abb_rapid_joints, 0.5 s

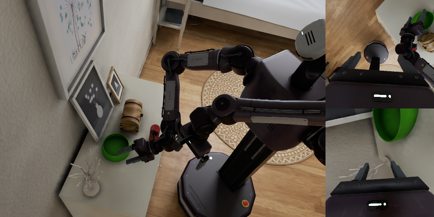R joints 52 48 -96 101 28 -70 7, 595 -237 120, 81 -33 -49, -34 42 -84, 64. L joints 151 -5 -134 98 -30 53 -161, 442 -41 363, 0 0 -100, 0 -100 0, 110. Torso joints 766. Camera 824 204 1190, -39 -44 -81, -84 53 12
T_ROB_R: MoveAbsJ [52.5,48.1,-95.6,100.6,27.8,-70.4,6.9], vmax, fine, tool0;
T_ROB_R: g_MoveTo 64.1;
T_ROB_L: MoveAbsJ [150.9,-5.5,-134.1,98.2,-29.5,53.4,-160.9], vmax, fine, tool0;
T_ROB_L: g_MoveTo 110.0;
Set_torso [766.5];

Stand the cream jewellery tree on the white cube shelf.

T_ROB_R: MoveAbsJ [63.7,39.7,-113.9,91.0,35.5,-68.0,-5.9], vmax, fine, tool0;
T_ROB_R: g_MoveTo 60.2;
